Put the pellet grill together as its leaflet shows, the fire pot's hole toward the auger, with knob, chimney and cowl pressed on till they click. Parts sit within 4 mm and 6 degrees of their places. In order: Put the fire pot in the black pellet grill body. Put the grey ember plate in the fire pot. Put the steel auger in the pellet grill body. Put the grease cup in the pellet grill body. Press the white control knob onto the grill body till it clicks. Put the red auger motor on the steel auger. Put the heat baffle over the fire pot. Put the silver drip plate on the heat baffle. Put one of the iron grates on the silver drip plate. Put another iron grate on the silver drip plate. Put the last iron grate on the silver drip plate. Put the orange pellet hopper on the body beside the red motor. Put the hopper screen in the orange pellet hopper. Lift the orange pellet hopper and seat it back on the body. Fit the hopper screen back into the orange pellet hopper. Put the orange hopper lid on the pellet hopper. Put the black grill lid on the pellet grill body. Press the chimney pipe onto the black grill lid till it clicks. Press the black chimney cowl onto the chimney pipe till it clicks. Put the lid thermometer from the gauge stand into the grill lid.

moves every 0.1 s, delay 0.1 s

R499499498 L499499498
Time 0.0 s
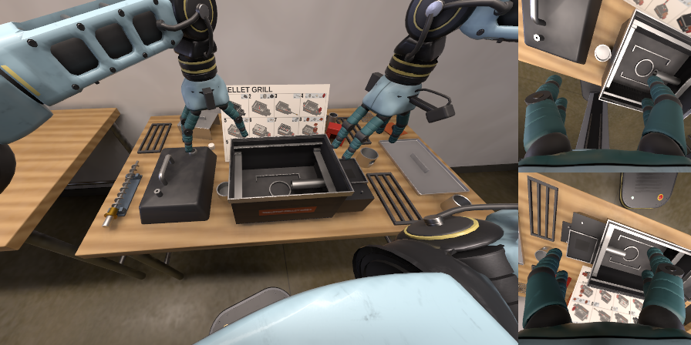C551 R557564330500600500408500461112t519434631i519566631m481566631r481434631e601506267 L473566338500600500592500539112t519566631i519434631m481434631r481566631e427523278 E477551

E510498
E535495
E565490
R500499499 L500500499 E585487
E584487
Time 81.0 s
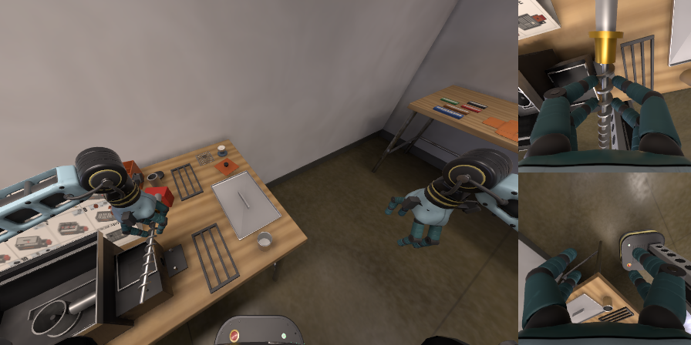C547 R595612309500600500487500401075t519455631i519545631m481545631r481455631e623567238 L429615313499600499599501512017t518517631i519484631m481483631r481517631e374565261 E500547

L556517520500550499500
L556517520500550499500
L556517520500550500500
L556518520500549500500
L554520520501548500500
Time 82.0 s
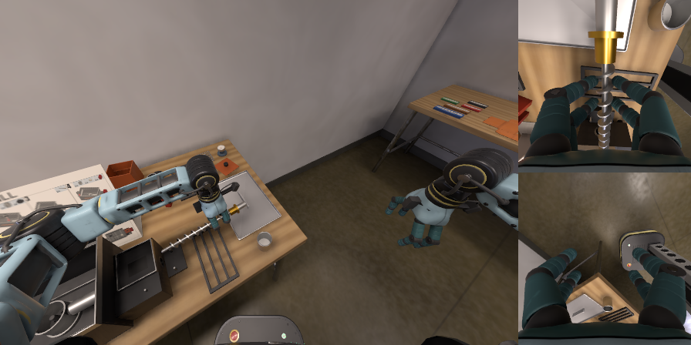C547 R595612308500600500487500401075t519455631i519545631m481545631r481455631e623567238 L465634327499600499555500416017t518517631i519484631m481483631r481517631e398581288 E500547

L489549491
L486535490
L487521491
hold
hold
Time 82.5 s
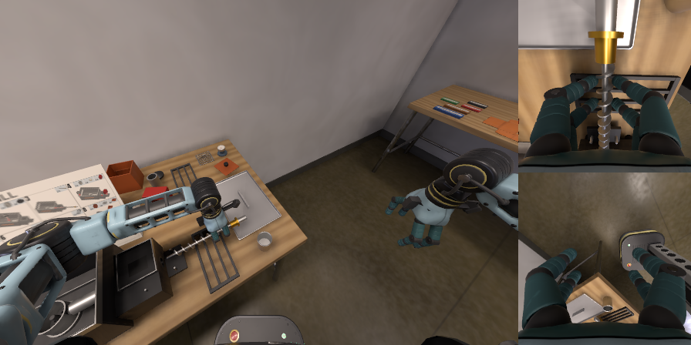C547 R595612308500600500487500401075t519455631i519545631m481545631r481455631e623567238 L462650324499600500550501414017t518517631i519484631m481483631r481517631e398586284 E500547

hold
L498500499499500500500
L499499499
hold
hold
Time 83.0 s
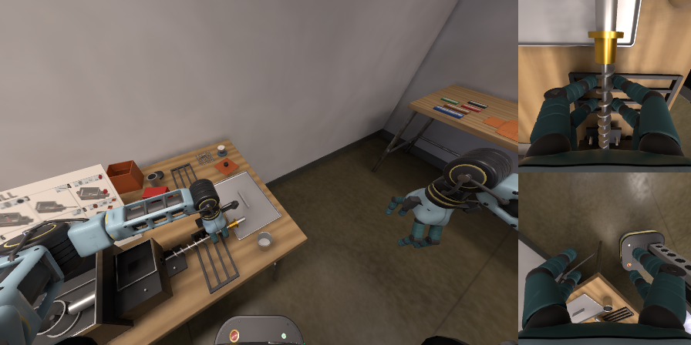C547 R595612308500600500487500401075t519455631i519545631m481545631r481455631e623567238 L462650324500600500550500414017t518517631i519484631m481483631r481517631e397586284 E500547

hold
hold
hold
L498499499
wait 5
L498498498
L495499497
L492499495
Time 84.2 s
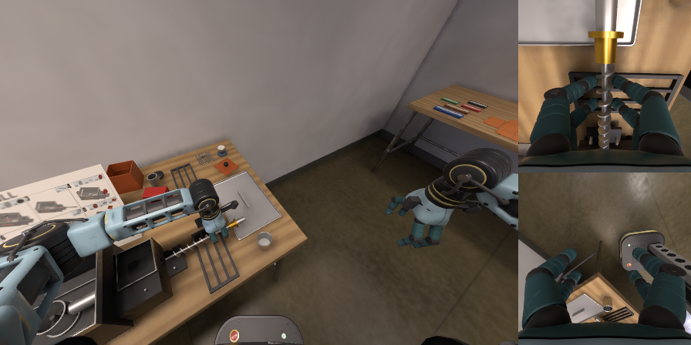C547 R595612308500600500487500401075t519455631i519545631m481545631r481455631e623567238 L461650324499600499550500414017t518517631i519484631m481483631r481517631e397585283 E500547

L488499493
L485498491
L481498488
L477499486
L472499482
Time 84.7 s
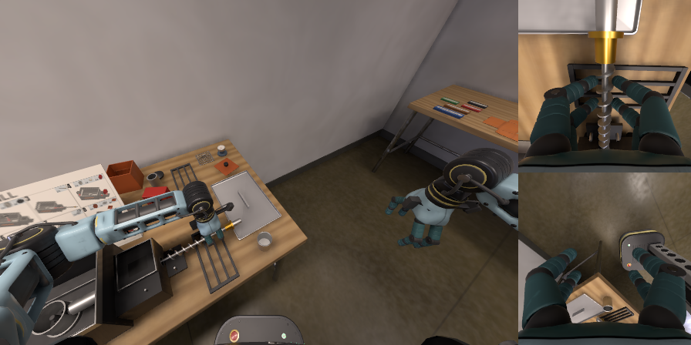C547 R595612308500600500487500401075t519455631i519545631m481545631r481455631e623567238 L456650321500600500550500414017t518517631i519484631m481483631r481517631e392584279 E500547

L466499479
L462498477
L460498475
L459499475
L459499475
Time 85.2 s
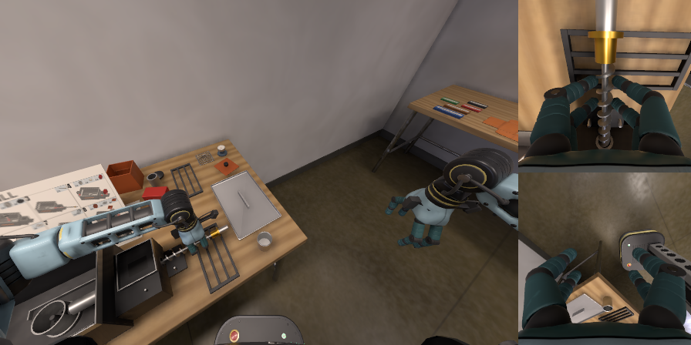C547 R595612308500600500487500401075t519455631i519545631m481545631r481455631e623567238 L443650314500600500550500414017t518517631i519484631m481483631r481517631e382577269 E500547

L461499476
L465498477
L473498482
L481499488
L490499493
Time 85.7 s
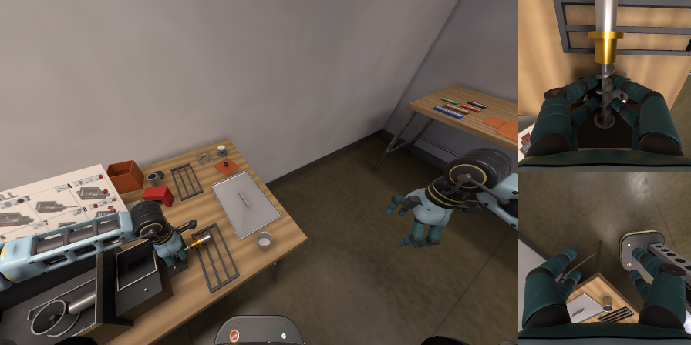C547 R595612309500600500487500401075t519455631i519545631m481545631r481455631e623567238 L430650306500600500550500414017t518517631i519484631m481483631r481517631e375569259 E500547

hold
hold
hold
hold
L500499499t500493498i500513495m500513495r500487495
Lt500500501i500499500m500501500r500500499
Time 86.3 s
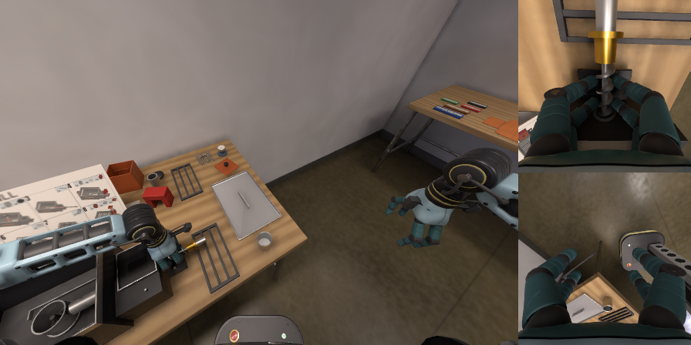C547 R595612309500600500487500401075t519455631i519545631m481545631r481455631e623567238 L428651305500600500550500414018t518518631i519484631m481483631r481517631e374569258 E500547

Lt500502500i500498500m500498500r500502500
Lt500504500i500496500m500496500r500504500
Lt500506499i500493500m500492499r500506500
Lt500506500
Lt500503500m500496500
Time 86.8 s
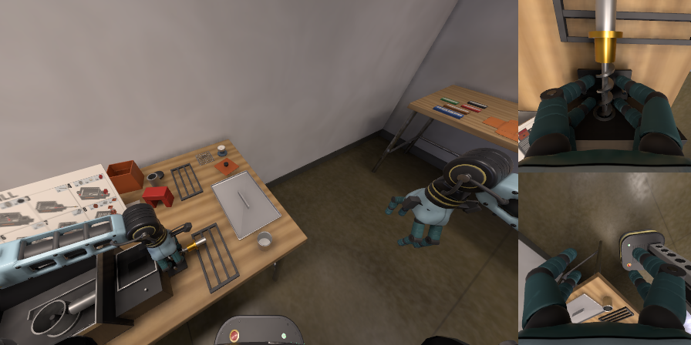C547 R595612309500600500487500401075t519455631i519545631m481545631r481455631e623567238 L428650305499600499550500414031t518524631i519477631m481476631r481524631e374569258 E500547

hold
L500499500
L501497500
L505492503500500501500
L510485505
L518481510499500502500
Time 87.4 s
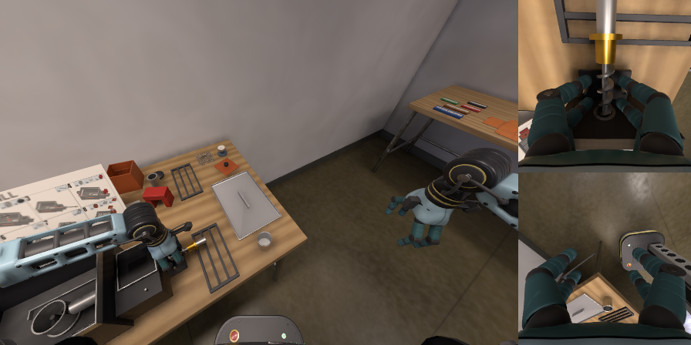C547 R595612309500600500487500401075t519455631i519545631m481545631r481455631e623567238 L429649306499600499550500414034t518525631i519475631m481475631r481525631e375569259 E500547

L528482515498500503500
L537487521498500504500
L545493526497500504500
L548499528497500504500
L545505526498500504500
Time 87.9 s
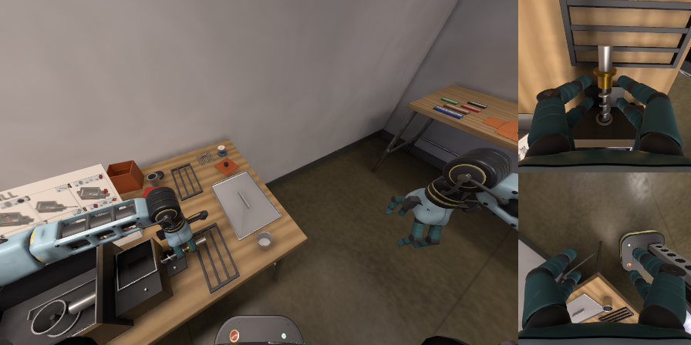C547 R595612309500600500487500401075t519455631i519545631m481545631r481455631e623567238 L443644313494600496550499414034t518525631i519475631m481475631r481525631e383578272 E500547

L535511519499500504500
L521517510
L510519504
L502516500
L499510499
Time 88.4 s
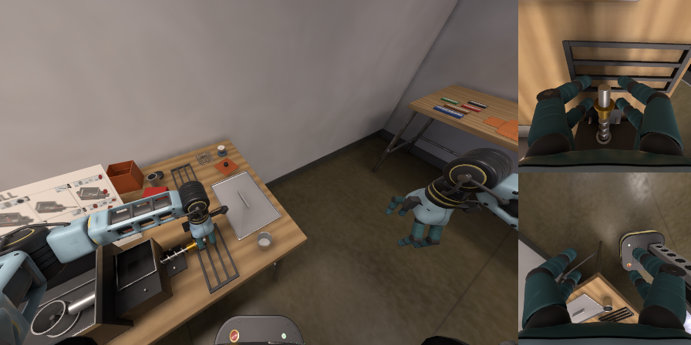C547 R595612309500600500487500401075t519455631i519545631m481545631r481455631e623567238 L451650318491599495551500414034t518525631i519475631m481475631r481525631e393584280 E500547

hold
L499502499
L499501499
hold
hold
hold
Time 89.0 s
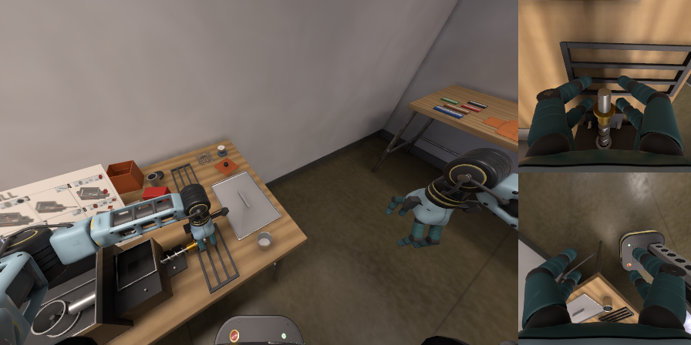C547 R595612309500600500487500401075t519455631i519545631m481545631r481455631e623567238 L451651318491599495550500414034t518525631i519475631m481475631r481525631e393584280 E500547

Lt500495500i500505500m500505500r500495500
hold
Lt500495500i500505500m500505500r500495500
Lt500495500i500505500m500505500r500495500
Lt500499500i500501500m500501500r500499500
Lt500496499i500507498m500507498r500493498
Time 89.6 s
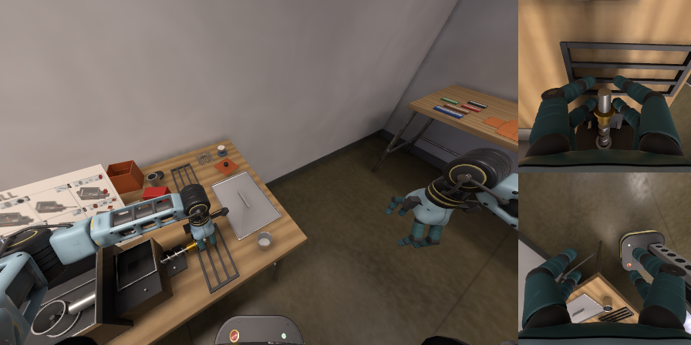C547 R595612309500600500487500401075t519455631i519545631m481545631r481455631e623567238 L451651318491599495550500414021t518518631i519481631m481481631r481519631e393584280 E500547

Lt500498500i500503500m500503500r500497500
Lt500495499i500507498m500507498r500493498
Lt500492497i500512496m500513495r500487495
Lt500501500i500499500m500501500r500499500
L499500498i500496502m500500501
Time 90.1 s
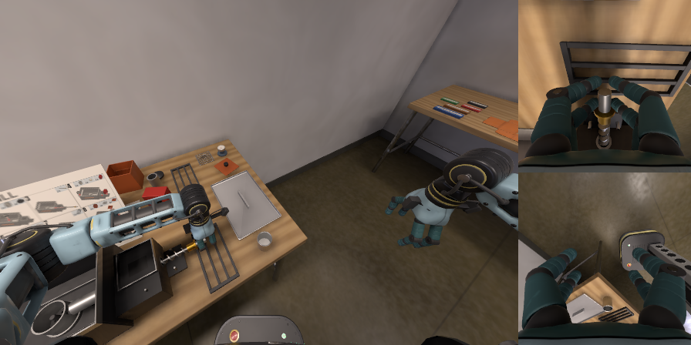C547 R595612309500600500487500401075t519455631i519545631m481545631r481455631e623567238 L451651318491599495550500414005t518512629i519491628m481484631r481516630e393584280 E500547

L497499497r500500501
L491499494
L483499489t500500501
L474499484i500499500
L468499480m500501499r500498499
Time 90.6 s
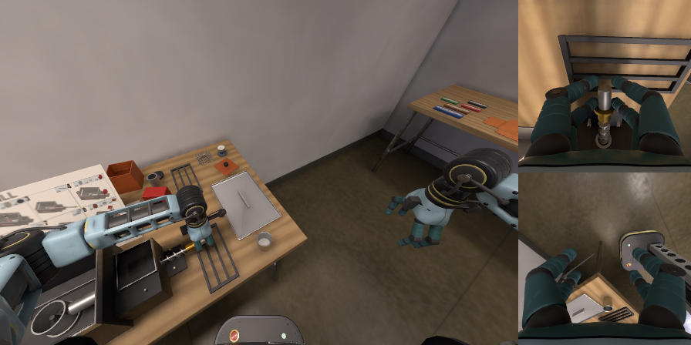C547 R595612308500600500487500401075t519455631i519545631m481545631r481455631e623567238 L447651316491599495550500414015t518516631i519485631m481483632r481517632e389583277 E500547

L464499478m500502499
L462499477r500497499
L463499478
L465499479
L471500482499500500500m500502499
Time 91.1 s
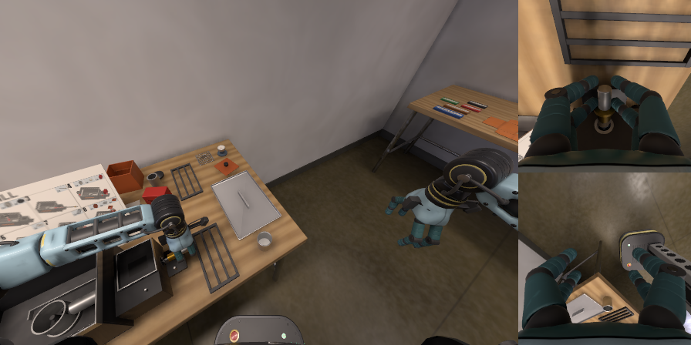C547 R595612309500600500487500401075t519455631i519545631m481545631r481455631e623567238 L434651308491599495550501414015t518516631i519484631m481483631r481517631e380576267 E500547

L479500486
L487500491
Lm500503499
hold
hold
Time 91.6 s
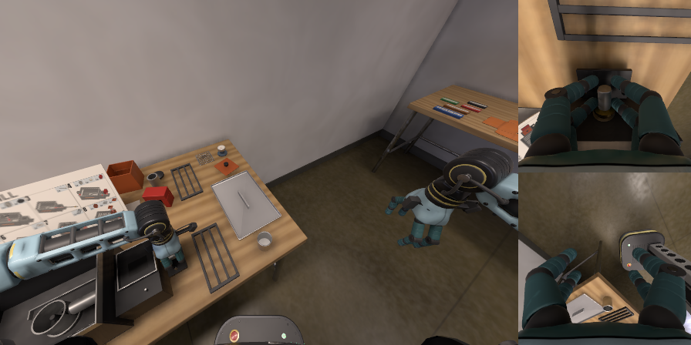C547 R595612309500600500487500401075t519455631i519545631m481545631r481455631e623567238 L429651305491599495550500414015t518516631i519484631m481483631r481517631e377572262 E500547

L499499499r500497499
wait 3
L498500498m500504499
L496500497
L495500496r500496499
L494499496
